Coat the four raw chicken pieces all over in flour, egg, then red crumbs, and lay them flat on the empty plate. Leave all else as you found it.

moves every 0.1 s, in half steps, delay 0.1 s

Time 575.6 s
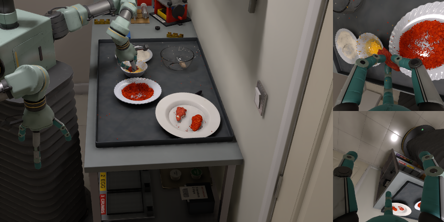C536 R411721505500600500495500600142t500418647i571541647m429541647e346678483 L468751675521590538552522418014t500515647i513492646m487491647e463689722

L492558437e555506387
L494572470503500497500
L497576491
L496560501
L495540504
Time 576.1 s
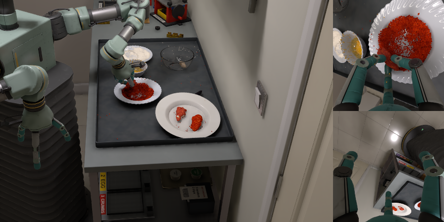C536 R410721505500600500495500600142t500418647i571541647m429541647e345678483 L467762661525586544553526419014t500515647i513492646m487491647e475690699

L491518505
L491504503
L500502500
L511504494
L523510488
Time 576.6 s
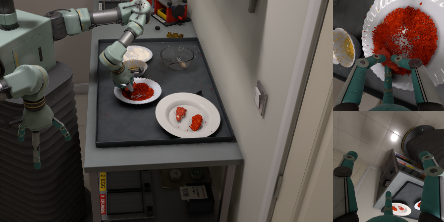C536 R410721505500600500495500600142t500418647i571541647m429541647e345678483 L466767662525586543553525419014t500515647i513492646m487491647e476693698

L530514482
L530512482
L523510486
hold
hold
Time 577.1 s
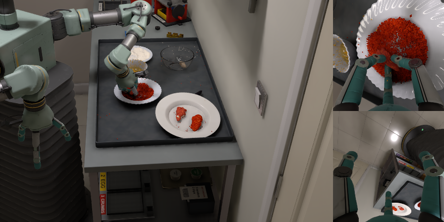C536 R410721505500600500495500600142t500418647i571541647m429541647e345678483 L471770659525586543553525419014t500515647i513492646m487491647e476694696

hold
hold
hold
hold
L501496502
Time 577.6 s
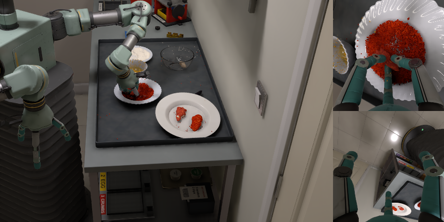C536 R410721505500600500495500600142t500418647i571541647m429541647e345678483 L472770658525586543553525419014t500515647i513492646m487491647e476694696

L499488503
L499474503498500501500
L498450501489500506500
L499434498477500514500
L500434494453500529500
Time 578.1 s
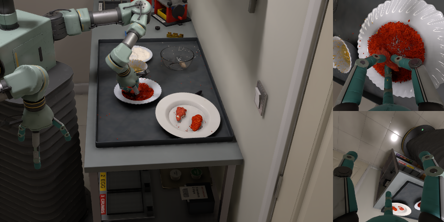C536 R410721505500600500495500600142t500418647i571541647m429541647e345678483 L472767658525587542553524419014t500515647i513492646m487491647e476692697

L499448492432500542500
L501468491412498551500
L501482491403500556500
L503492489397498558500
L504494486395498558500
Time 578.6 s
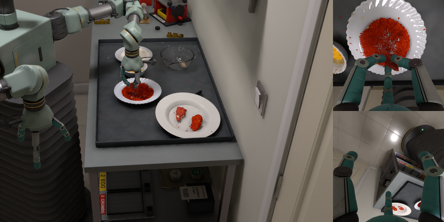C536 R410721505500600500495500600142t500418647i571541647m429541647e345678483 L471759655497600500549501413014t500515647i513492646m487491647e461696725

L505498484396496556500
L508500485401496552500
L511510496423496541500
L515520508446496527500
L515532520475498513500
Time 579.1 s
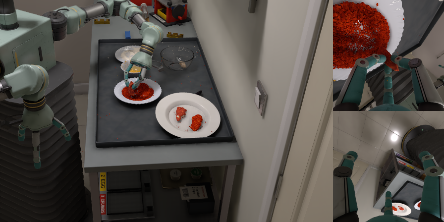C536 R410721505500600500495500600142t500418647i571541647m429541647e346678483 L471758651463570439557465425014t500515647i513492646m487491647e447702739

L517540530497498499500
L516540535528500484500
L517536537553500470500
L518526534566500463500
L519520532563500462500e516482490
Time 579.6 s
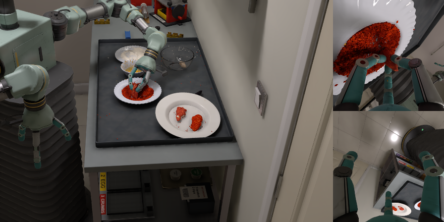C536 R411721505500600500495500600142t500418647i571541647m429541647e346678483 L474766656464571440557465425014t500515647i513493646m487491647e447703739

L518512528544498473500
L514504523524500484500
L509492520t500501499i502499500m500502499
L505482515t500507500i507496501m494498500
L503480509502500499500t500510500i510494501m491496500
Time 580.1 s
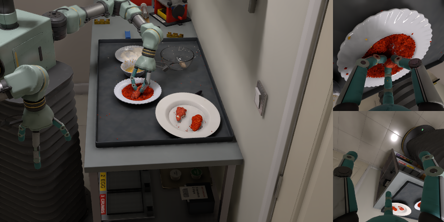C536 R410721505500600500495500600142t500418647i571541647m429541647e346678483 L478769662478590463552478417013t500515647i512493645m487491647e448701738

Lt500509500i509495501m491496500
hold
Lt500502500
hold
hold
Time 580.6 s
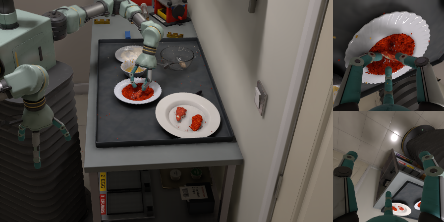C536 R410721505500600500495500600142t500418647i571541647m429541647e346678483 L479767664479591464552479417035t500526647i522487646m478487647e447700739

hold
hold
L496496499
hold
hold
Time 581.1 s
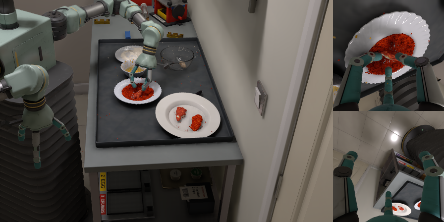C536 R410721505500600500495500600142t500418647i571541647m429541647e346678483 L479767664479591464552479417036t500526647i522487646m477487647e447700739

L497496499
hold
hold
hold
hold
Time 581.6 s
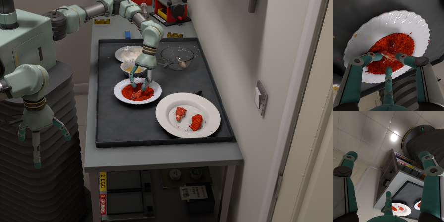C536 R410721505500600500495500600142t500418647i571541647m429541647e346678483 L479767663479591464552479417036t500526647i522487646m477487647e447700739

L500492506
L503484509t500504500i504498500m497498500
L499466511507500496500t500505500i505497500m496498500
L490454501518500490500t500504500
L465454478539500478500i502499500
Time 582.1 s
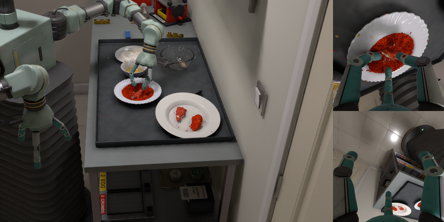C536 R410721505500600500495500600142t500418647i571541647m429541647e346678483 L479765665479591464552479417042t500529647i525486646m475486647e447700739

L445464455555500469500
L440478448556500466500
L451488455545500470500
L470494472527500480500
L485496488514500491500
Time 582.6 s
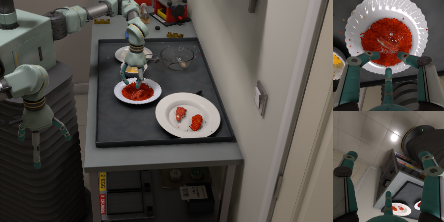C536 R410721505500600500495500600142t500418647i571541647m429541647e346678483 L471759659496600494549497413045t500531647i527485646m473485647e456697730

L493498498
hold
hold
hold
hold
